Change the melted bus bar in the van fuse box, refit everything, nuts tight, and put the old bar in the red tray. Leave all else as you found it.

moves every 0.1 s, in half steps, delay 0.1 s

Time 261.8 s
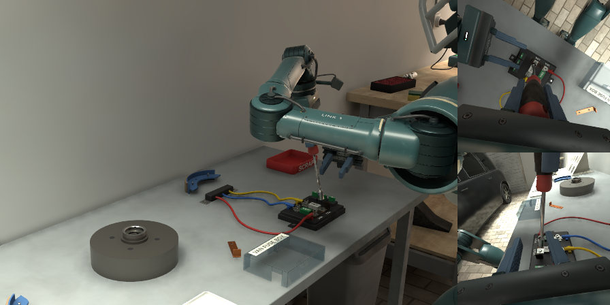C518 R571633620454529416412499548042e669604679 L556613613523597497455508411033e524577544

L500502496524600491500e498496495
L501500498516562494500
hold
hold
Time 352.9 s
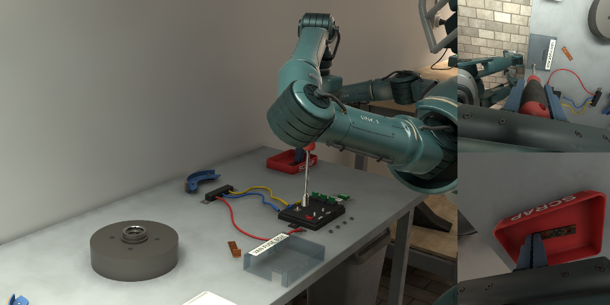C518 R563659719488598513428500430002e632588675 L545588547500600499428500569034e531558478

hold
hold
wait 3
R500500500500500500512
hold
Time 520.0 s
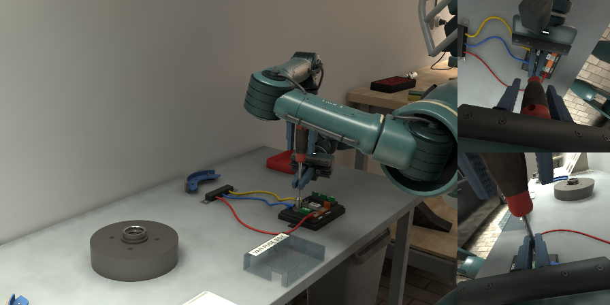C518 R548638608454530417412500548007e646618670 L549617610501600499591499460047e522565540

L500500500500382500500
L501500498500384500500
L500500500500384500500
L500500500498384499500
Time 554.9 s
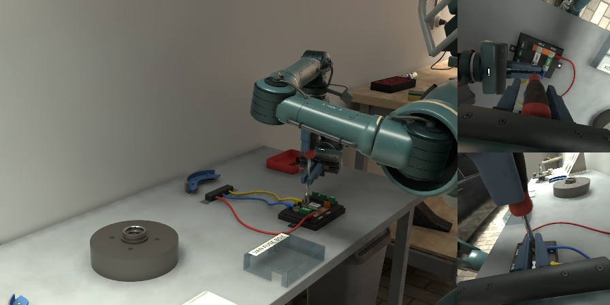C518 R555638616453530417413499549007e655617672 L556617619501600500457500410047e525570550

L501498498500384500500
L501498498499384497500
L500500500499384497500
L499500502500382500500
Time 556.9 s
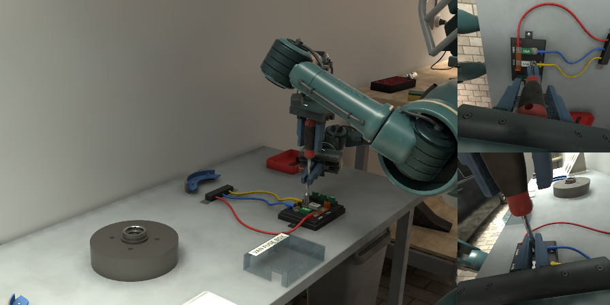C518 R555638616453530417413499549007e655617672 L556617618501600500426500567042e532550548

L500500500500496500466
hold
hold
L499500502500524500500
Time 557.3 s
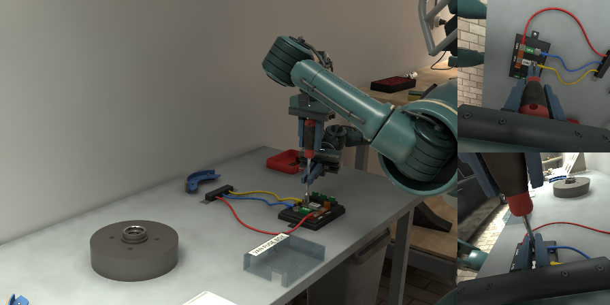C518 R555638616453530417413499549007e654617672 L556617618501600500419501559034e532549548

L499500502501552498500
L499500502501580498500
L500500500501602498500
L500500500501610498500e493518501
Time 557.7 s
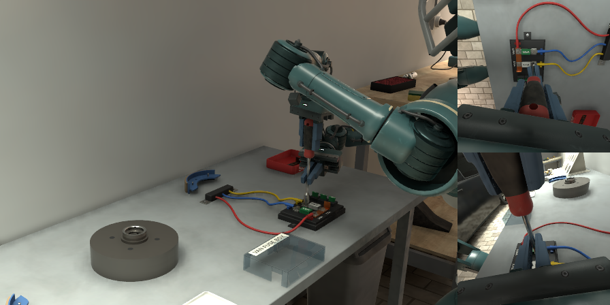C518 R555638616453529417413500549007e655617672 L556617618501600499446501584033e531552548

L500500500501612498500
L502500501500612500500
L502500501500612500500
L500500500500612500500
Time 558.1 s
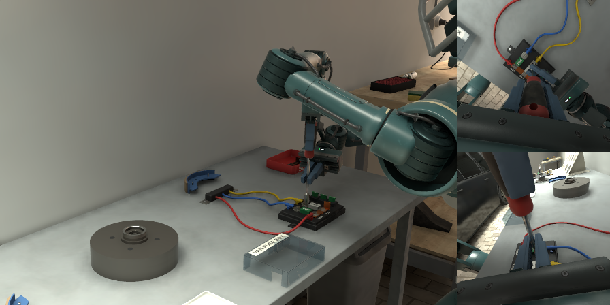C518 R555638616453529417413500549007e655618672 L556617619501600499527501596033e529556549

L500500500501612498500
L500500500500614500500
L500500500502614501500
L500500500502612501500
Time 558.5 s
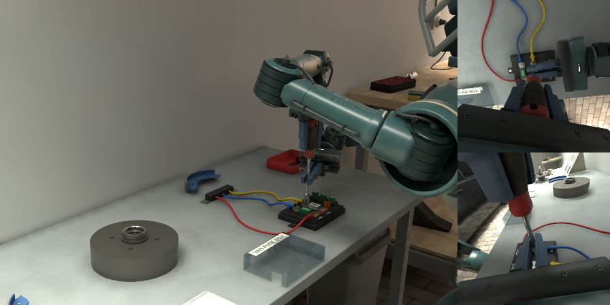C518 R555638616453529417413500549007e655618672 L556617619500600499590500543033e528561550

L500500500502612501500e497508501
L500500500502612501500
L500500500502614501500
L499500502502614501500
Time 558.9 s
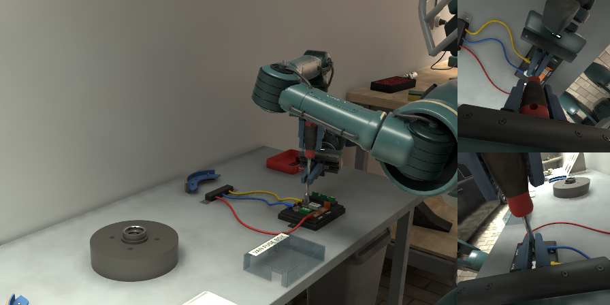C518 R555638616453529417413499549007e655617672 L556617618500600500592500461033e527564549

L499500502502610501500
L499500502502612501500
L499500502502614501500
L499500502502614501500
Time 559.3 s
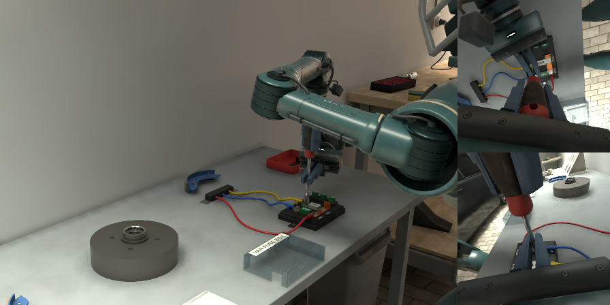C518 R555638616453529417413500549007e655617672 L556617618500600500531500405033e526568550

L499500502503612499500
L499498502503614499500
L499498502503614499500e497506497
L499498502503612499500
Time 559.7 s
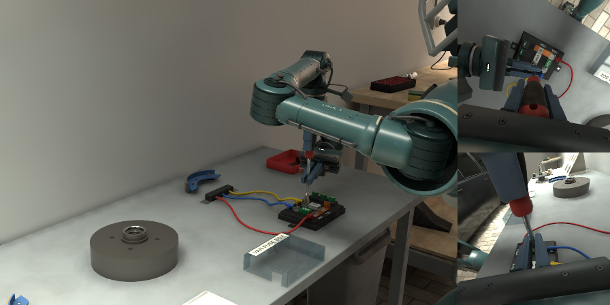C518 R555638616453529417413500549007e655617672 L556617618501600500448500415033e525571550

L499498502503612499500
L501500503502614501500
L501500503502606501513
L499500502503566499500
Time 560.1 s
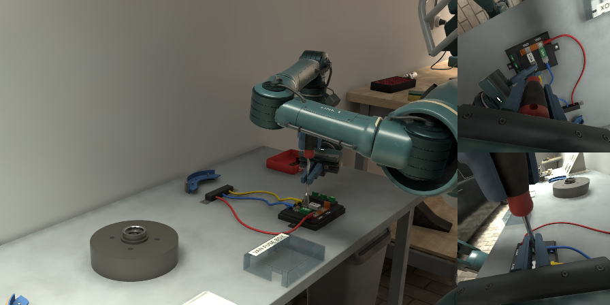C518 R555638616453529417413500549007e655617672 L556617618501600500401501483033e525573551

L500500500
L501500498500504500500
L503500499500492500500
L502500501500450500500
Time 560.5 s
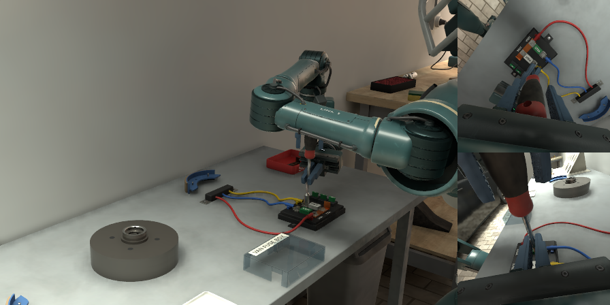C518 R555638616453530417413499549007e655617672 L555617618502600500401502513046e525574551

L500500500499406502500
L498500499497388501500e503482499
L500500500498386499500
L500498500500384500500
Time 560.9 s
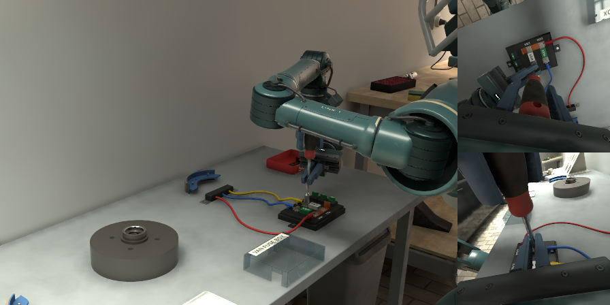C518 R555638616453530417413499549007e655617672 L556617618501600500410501456046e525572550

L500500500500384500500
L500500500498384499500
L500500500498384499500
L500500500500382500500
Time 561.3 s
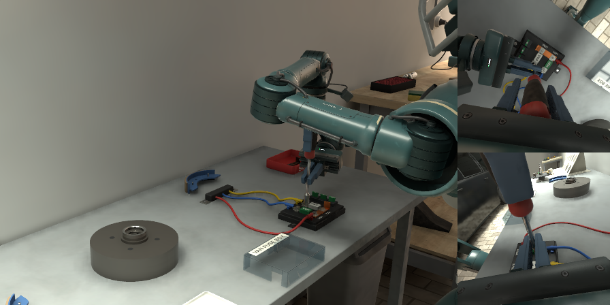C518 R555638616453530417413499549007e655617672 L556617618501600500477500403046e526569550

L501500498500382500500
L501500498500382500500e502480495
L500500500500382500500
L500500500500382500500
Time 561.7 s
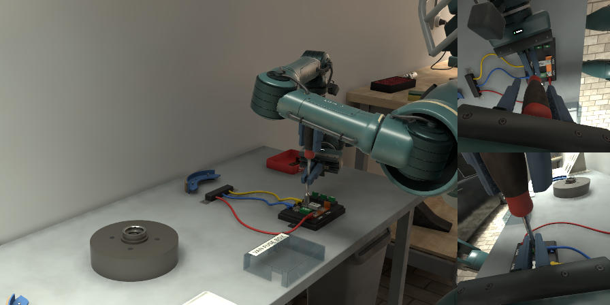C518 R555638616453530417413499549007e655617672 L556617618500600500561500421046e526566550

L500500500500384500500
L500500500501386498500
L500500500500384500500
L500500500498382499500e506480501
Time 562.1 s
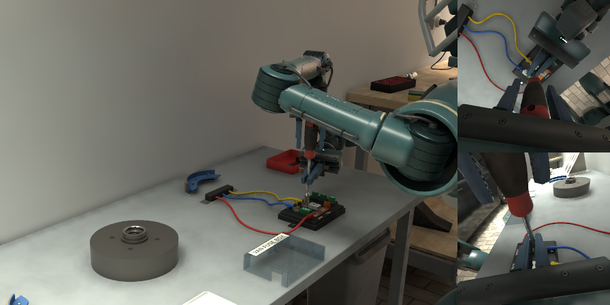C518 R555638616453530417413499549007e655617672 L556617618501600500600499497046e527563549

L500500500498386499500
L500500500500386500500
L500500500500382500500
L500500500498382499500e510474498
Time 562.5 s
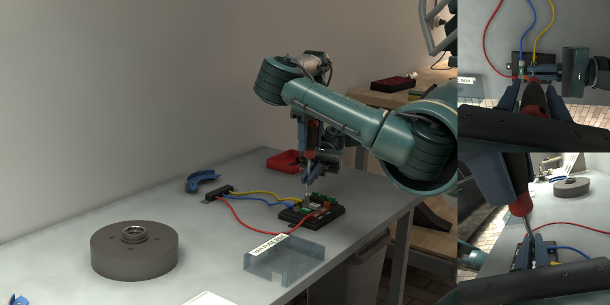C518 R555638616453530417413499549007e655617672 L556617618501600500565499576046e528559549

L500500500498384499500
L500498500500384500500
L500498500500382500500
L500500500498384499500
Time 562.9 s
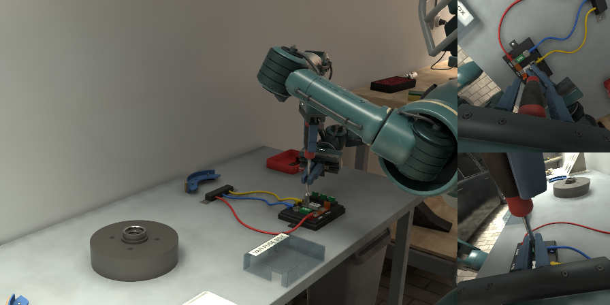C518 R555638616453530417413499549007e655617672 L556617618501600500482500598046e530554548

L500500500498394499460
L500500500500432500460
L500500500500476500460
L500500500500496500462
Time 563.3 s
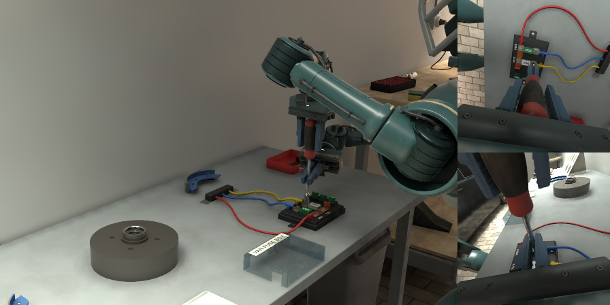C518 R555638616453530417413499549007e655617672 L556617618501600500421500562038e532550548

hold
hold
hold
hold
L500500500500524500500
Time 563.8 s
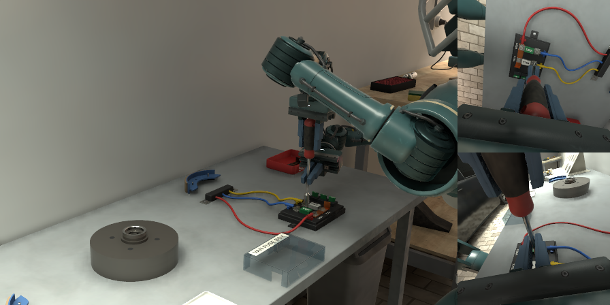C518 R555638616453530417413500549007e654617672 L556617618501600500420501560033e532550548

L499500502500550500500
L501500503501578498500
L502500501501600498500
L502500501503610499500
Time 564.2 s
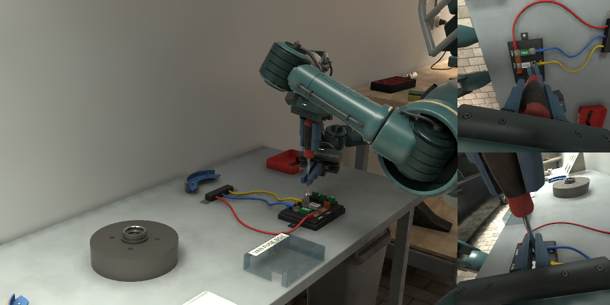C518 R555638616453529417413500549007e655617672 L556617619501600500455501589033e531552548

L500500500501612498500
L500500500500614500500
L500500500500614500500e495516502
L500500500500614500500
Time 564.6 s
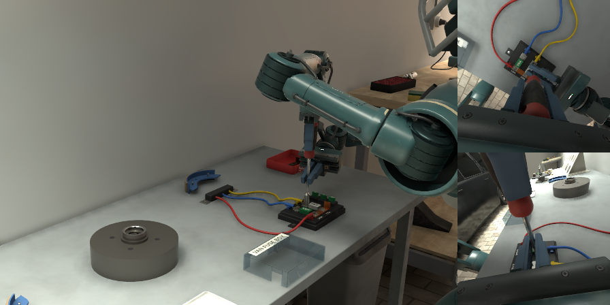C518 R555638616453529417413500549007e655617672 L556617619501600499538500593033e529557549

L500500500500610500500
L500500500502612501500
L500500500502614501500
L500500500502614501500
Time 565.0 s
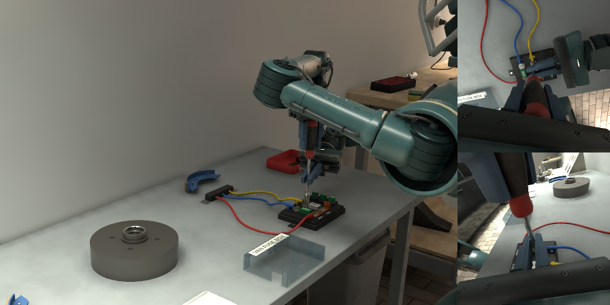C518 R555638616453529417413500549007e655617672 L556617618501600499594500533033e527561549

L500500500500612500500
L498500499502612501500e496508498
L498500499502610501500
L500500500502612501500
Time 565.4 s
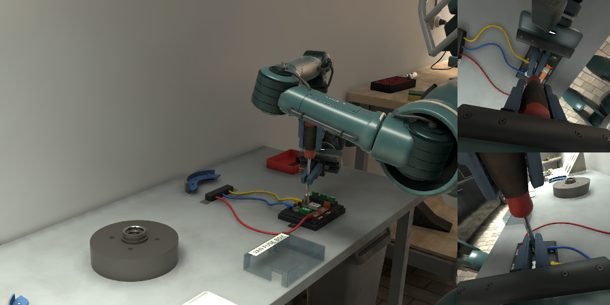C518 R555638616453529417413499549007e655617672 L556617618500600500587499451033e526565550

L499500502502614501500
L499498502502612501500
L499498502502614501500
L499498502502614501500
